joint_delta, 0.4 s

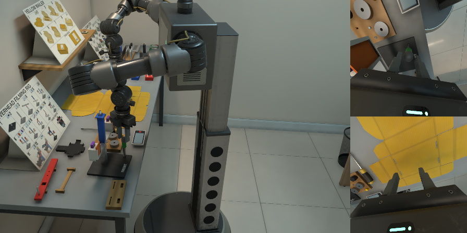R joints 98 69 -125 129 -66 -15 -13, 340 -420 188, 0 0 -100, -36 -93 0, 53. L joints 81 7 -119 124 -69 -23 69, 318 95 127, 0 -1 -100, -70 72 0, 35. Torso joints 861. Base. Camera 338 1418 1002, -16 -85 -50, -99 16 4

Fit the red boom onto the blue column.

R498499500499502499499500 L607482565530482624625500 T501
